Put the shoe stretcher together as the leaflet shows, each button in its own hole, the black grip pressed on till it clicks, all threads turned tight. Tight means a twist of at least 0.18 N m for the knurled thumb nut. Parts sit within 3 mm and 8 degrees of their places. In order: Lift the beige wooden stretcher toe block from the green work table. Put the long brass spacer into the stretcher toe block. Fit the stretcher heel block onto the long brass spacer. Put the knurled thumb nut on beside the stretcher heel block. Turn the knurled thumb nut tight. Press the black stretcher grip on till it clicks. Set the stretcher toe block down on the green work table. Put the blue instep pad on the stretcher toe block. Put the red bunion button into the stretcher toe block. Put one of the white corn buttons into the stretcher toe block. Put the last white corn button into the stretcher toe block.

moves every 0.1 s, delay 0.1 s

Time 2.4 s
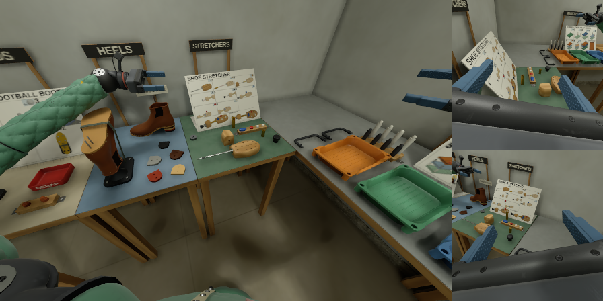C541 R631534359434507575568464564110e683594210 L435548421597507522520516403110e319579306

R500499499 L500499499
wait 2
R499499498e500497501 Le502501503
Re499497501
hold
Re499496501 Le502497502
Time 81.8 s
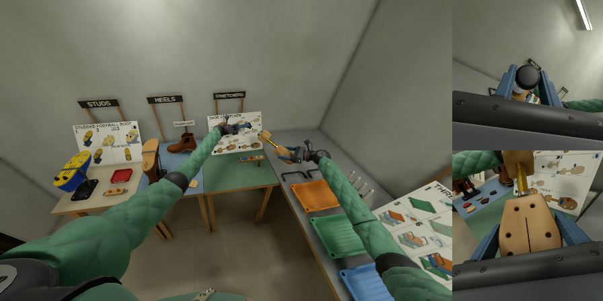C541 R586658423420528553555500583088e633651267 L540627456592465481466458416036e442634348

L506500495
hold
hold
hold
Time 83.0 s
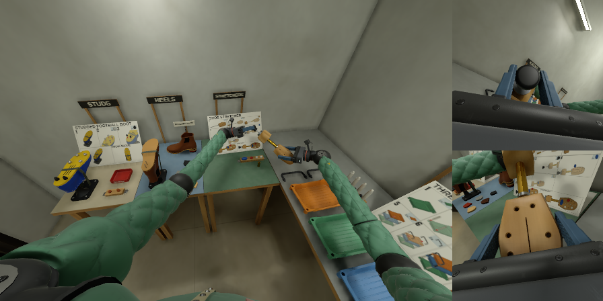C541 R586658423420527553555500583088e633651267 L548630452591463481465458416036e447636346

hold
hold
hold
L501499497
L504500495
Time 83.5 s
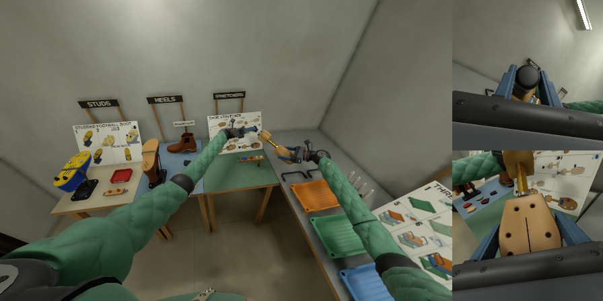C541 R585658423420527553555500583088e633651267 L548630451591463481465458416036e447636346

L506501494
L507502493
L508503492
L509503491
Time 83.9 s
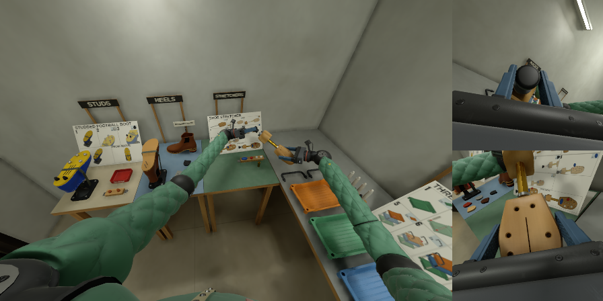C541 R586659423420527553555500583088e634651266 L549631451591463481465458416036e447637345

L505500494
L499496498
L494494501
L492493502
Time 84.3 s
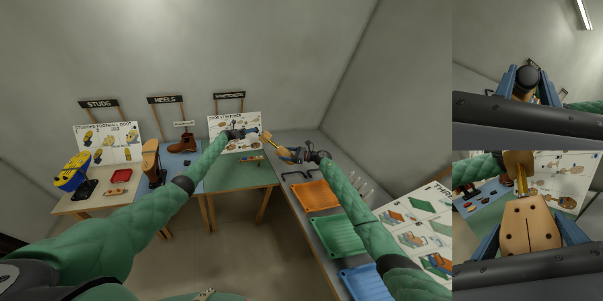C541 R586658423420527553555500583087e634651266 L550631450591463481465458416036e447637345

L494494502
hold
hold
hold
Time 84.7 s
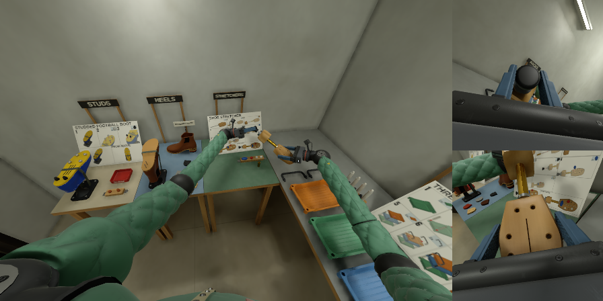C541 R585658424420526553555500583087e633651267 L549630451591463481465458416036e447636345

L498497498
L500498497499500500518
L500499497
hold
hold
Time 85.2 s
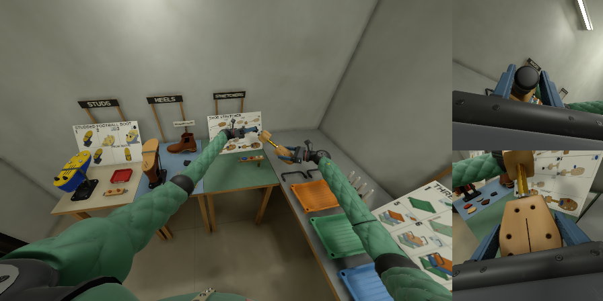C541 R585658423420528553555500583087e634651267 L549631451591464481466457416054e447637345

hold
hold
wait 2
L496498499
L486502500
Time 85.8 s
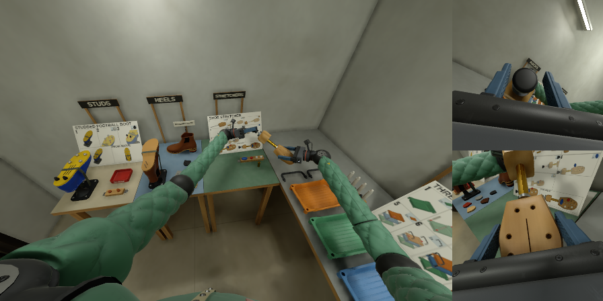C541 R585658423420528553555500583087e634651267 L549631451591463481465457417054e447637345

L473507501
L462508496502497504500
L456504488503494510500
L455499478504491515500
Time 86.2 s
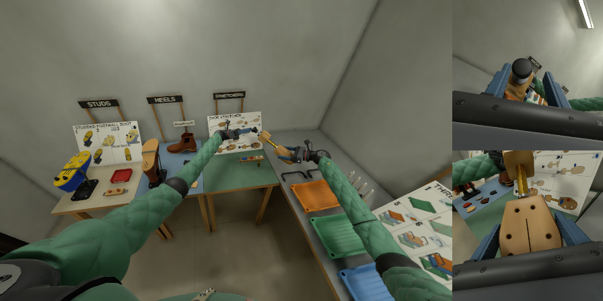C541 R585658423420528553555500583087e633651267 L535634450594470484472457414054e433642341

R498496498 L457493471505489517500e434519473
R489501497501498499500 L457492466507488521500
R477507496500495497500 L456492465508487524503
R464513495500491494500 L454494465508487526500e424494475
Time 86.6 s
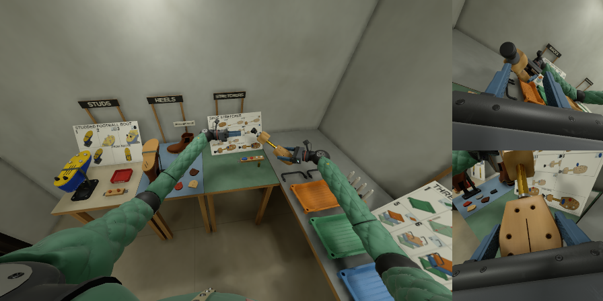C541 R582660423419530550553499585087e633651268 L519632438600498499498461408054e400648330

R457515494500488493500 L452495464508487527500e433492474
R456515492500486492500 L453498465507488527500e435481479
R459514492500486492500 L451499465507489528500e430466484
R462514492500485492500 L450502463507490528500
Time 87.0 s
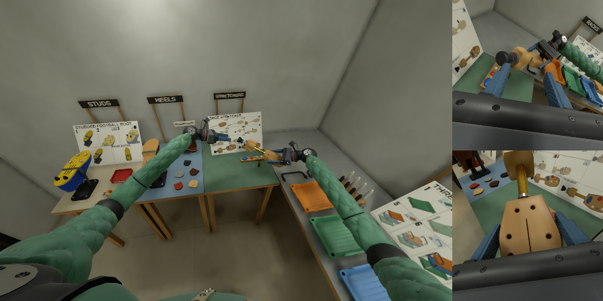C541 R565668421416542534535494594087e630649276 L500631424592535519528478407057e369639320

R465513492500485493500 L452505463506492525500
R465511493500485493500 L451507463505493523503
R467512493499485493500 L452509463503495520500
R466512493499484494500 L453509461502497514500
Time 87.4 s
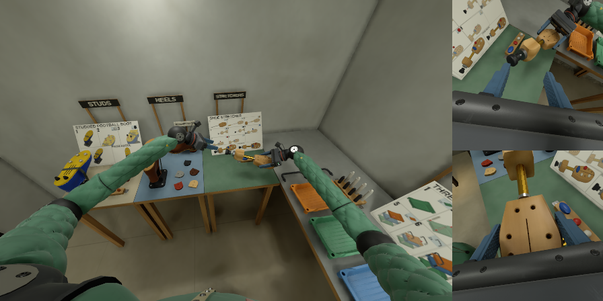C541 R552673419416551517516493599087e628647284 L482634412575558531541495409057e351628314

R467512492499484495500 L455510461
R466512492499485495500 L456512461500500502500
R465512492499485495500 L457512461
R462514492499484496500 L457513460
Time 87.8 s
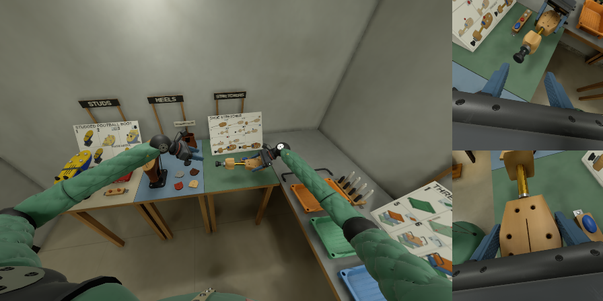C541 R536681416421561494488495599087e618643298 L461640395569564533543500410060e327612294

R462516492498484496500e460497530 L459513462
R467520494498487497500e460499526 L463512467
R475523495499490498500 L470510473
R488522497499495500500 L483505483
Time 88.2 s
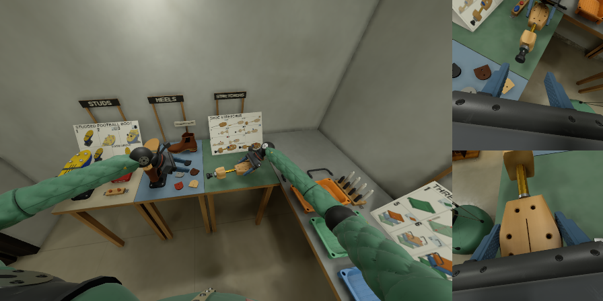C541 R523690415428565478469498595087e607643308 L446645383569564533543500410060e314595280

R495520498 L494501492
R500518499
R501516499500500501500
R501508498
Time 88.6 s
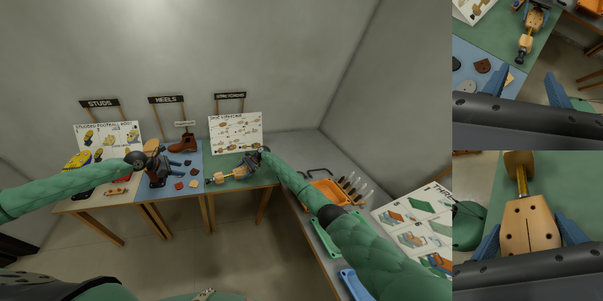C541 R521699414428565476467499595087e603644308 L443646381569564533543500410060e313592279

R500501498
hold
R500498499500499500500
hold
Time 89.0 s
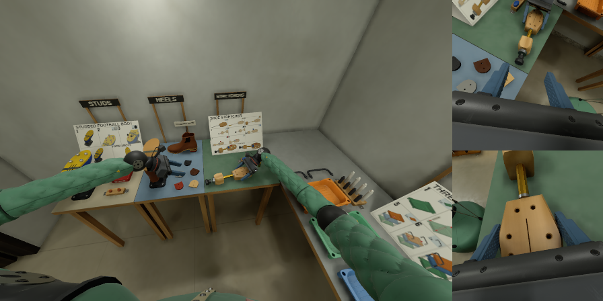C541 R521700414427564476467498595087e602644308 L443646381569564533543500410060e313592279

R501498499
hold
hold
L502498498
L503499498
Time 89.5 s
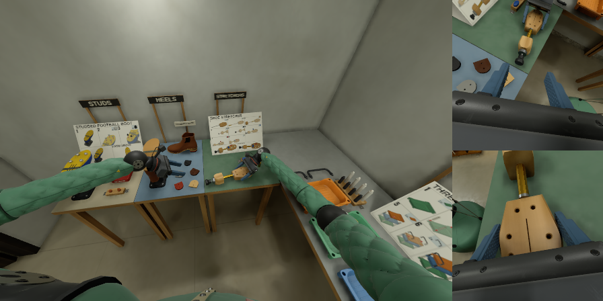C541 R521700414427564476467498594087e602644308 L443646381569564533543500410060e313592279

hold
hold
hold
R501499499500500499517 L511502508
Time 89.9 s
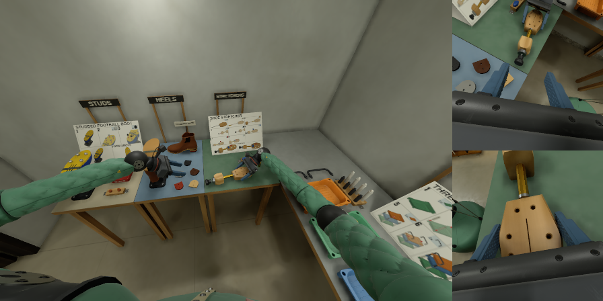C541 R521700414427564476467498594087e602644308 L444646381569564533543500410060e313593279

L523507518500501501496
R501499499 L535512528499502501500
L541514533499503502492
L544515535500504502500
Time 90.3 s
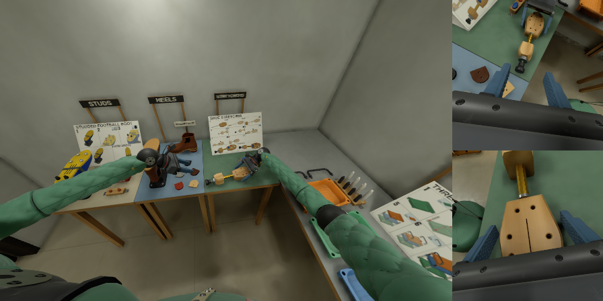C541 R521700415428565476467498595104e602644309 L454650390570565531541500409052e321606286

R501496499 L545515535500504503496
R504485499 L544515534500504503500
R508473500 L542514534500505503496
R514464498500502500500 L543515534500505502500
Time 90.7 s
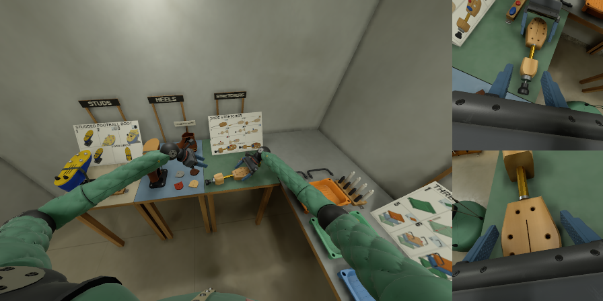C541 R522697414428565476467499594104e603644308 L472657403569567526535500406044e339625301

R519462494500505499500 L543515535500505502496
R527465484500508498500 L543515535499505503500
R533469475500511498500 L543514535499505503497
R538473468500515498500e544505460 L544515535500505503500
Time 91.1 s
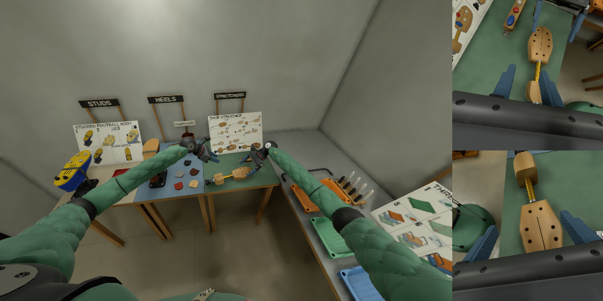C541 R532681408428567484478499597104e620642299 L493665420569570519526500403037e365634321

R538476467500516498500e542504456 L542515534500505502500
R540477466500518497500e544501453 L542515535500505502500
R540477467500519498500 L542516535500504502500
R541478466500521499500 L543516536500504502500
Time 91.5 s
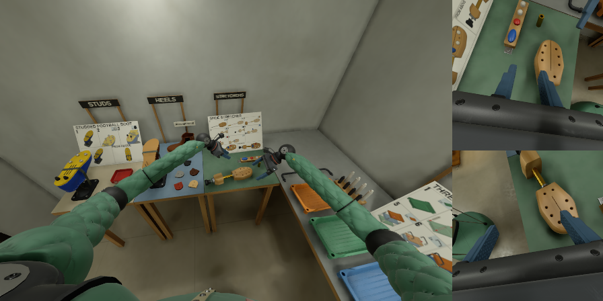C541 R545673397428570500499499600104e633643284 L507671432568572514520500402037e380636331

R540477467500521500500 L542516535500504502497
R540477467500521500500 L541519533500503502500
R540476467500521501500 L539523529500502501497
R540476466501521502500 L531527519500501501500
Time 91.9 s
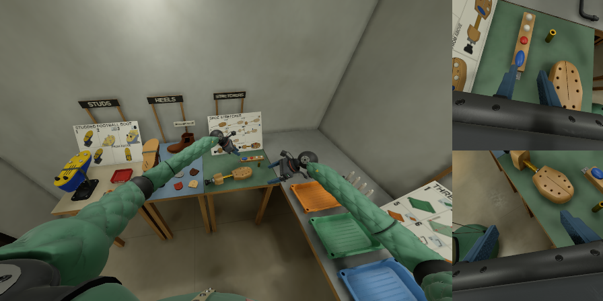C541 R563663381433570524533499594104e655636254 L527680448567574509513500401034e409635345

R538476466501520502500e530482447 L519526509
R538476466501519502500 L508518503
R537476467501517503500
R538477467501516503500
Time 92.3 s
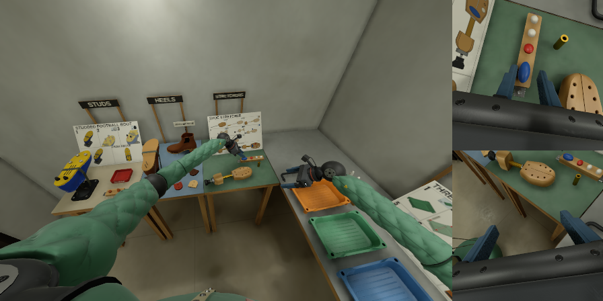C541 R578654368440567543557499582104e667625231 L532688451566574509513500401034e417635346

R538478467501514503500
R533481471501510502500
R524485478501506502500
R513490487501504501500
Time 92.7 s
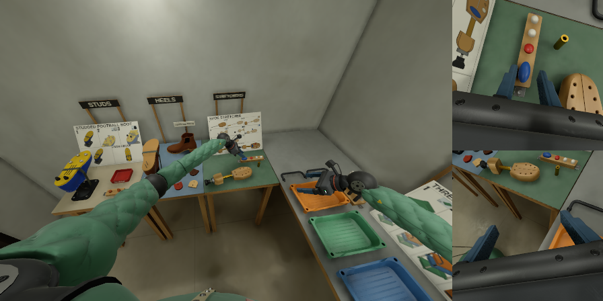C541 R591647357445565552569500573104e675612216 L532688451566574509513500401034e417635347

hold
hold
hold
hold
